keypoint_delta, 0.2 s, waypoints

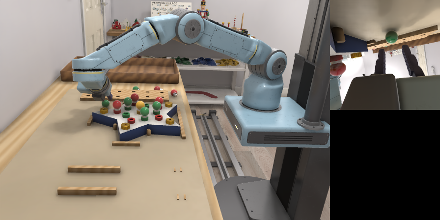R -182 357 969, 14 67 73, -98 -1 21, 34. Base. Camera 1181, 1 38 92, 100 -3 0

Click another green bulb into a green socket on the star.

R494509506511502492512502499
